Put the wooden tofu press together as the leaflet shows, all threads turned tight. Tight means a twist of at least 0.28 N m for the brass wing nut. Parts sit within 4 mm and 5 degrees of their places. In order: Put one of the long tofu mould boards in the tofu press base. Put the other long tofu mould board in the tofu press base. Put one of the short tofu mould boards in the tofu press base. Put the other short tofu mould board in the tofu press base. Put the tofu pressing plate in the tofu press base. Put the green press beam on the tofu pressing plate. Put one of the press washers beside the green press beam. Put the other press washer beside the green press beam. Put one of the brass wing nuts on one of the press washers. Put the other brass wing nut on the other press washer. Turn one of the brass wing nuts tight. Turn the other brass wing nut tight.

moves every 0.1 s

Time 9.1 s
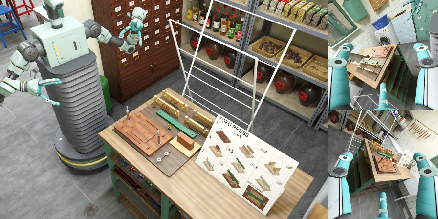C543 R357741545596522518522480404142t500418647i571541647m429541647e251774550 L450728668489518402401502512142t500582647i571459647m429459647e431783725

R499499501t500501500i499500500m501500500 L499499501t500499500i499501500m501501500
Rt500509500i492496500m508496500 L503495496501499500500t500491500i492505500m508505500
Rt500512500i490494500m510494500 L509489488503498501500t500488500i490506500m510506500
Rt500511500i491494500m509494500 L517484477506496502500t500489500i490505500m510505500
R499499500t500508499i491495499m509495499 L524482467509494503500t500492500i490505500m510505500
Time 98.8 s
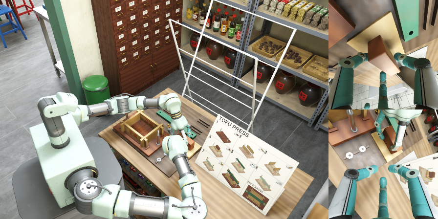C543 R522772464517583552597493478029t500478646i519511647m481511647e526731366 L529791498529591472569500572057t500537647i531482647m470482647e444752526

Lm505504499
Lt500499499m505503499
Lm505503500
hold
Lm505503500
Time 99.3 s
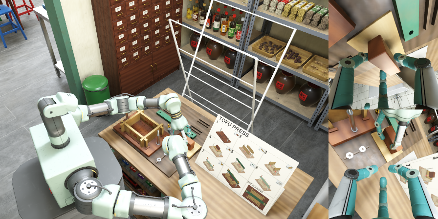C543 R522772464517583552597493478029t500478646i519511647m481511647e526731366 L529790498529591472569500572050t500536646i530483647m477486647e444752526

Lm505504499
Lt500495499i492504498m507505497
Lt500485496i479512492m518511490
Lt500475491i470517484m527516482
Lt500474489i474515484m526518481
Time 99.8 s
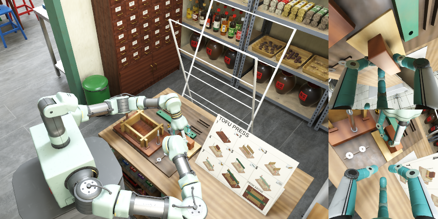C543 R522772464517583552597493478029t500478646i519511647m481511647e526731366 L529791498529591472569500572028t500533646i514488642m490489642e444752526

Lt500471488i484514490m519519486
Lt500469487i493514496m510520491
Lt500470487i494514495m508521490
L498495500t500472488i494515494m508522489
L499490499m507523489
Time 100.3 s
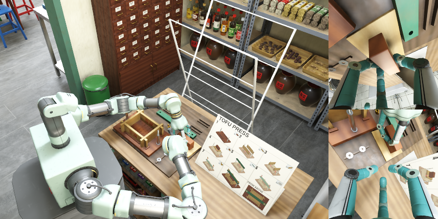C543 R522772464517583552597493478029t500478646i519511647m481511647e526731366 L529790498529591472569500572023t500533646i509489640m496489641e444752526

L499483500i495516494
L499477500t500471487i496515494m506524489e505490499
L498472500i497515495m505524490
L498470499
L498476499i498515495m503525490
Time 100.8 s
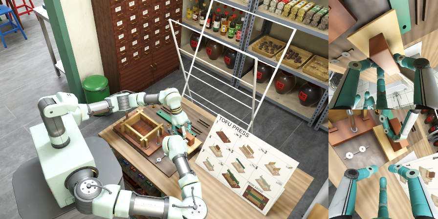C543 R522772464517583552597493478029t500478646i519511647m481511647e526731366 L529781498529591472569500572023t500534646i509490641m496490641e445748527

hold
L498495500t500470486i500515496m502526490
hold
Lt500469486i501516496m501526491
hold
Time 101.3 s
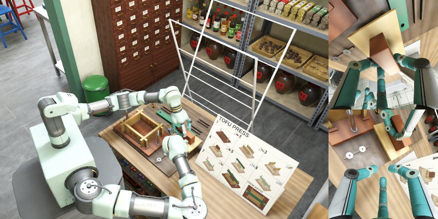C543 R522772465517584552597493478029t500478646i519511647m481511647e526731366 L529779498529591472569500572022t500534646i510491641m496491641e446746528

L498490500i502516497m500525492
L496475501
L488457504
L475444508501499500500i503517496m500524492
L459440513
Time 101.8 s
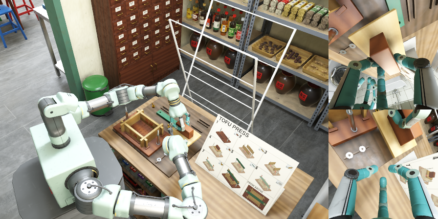C543 R522772464517583552597493478029t500478646i519511647m481511647e526731366 L525766499529592472569500572023t500535646i510491641m496491642e445739531

L446445518501498500500
L436455522500498500500e460485537
L430465524500498501500e455492536
L426475525500498501500
L424485525500498501500
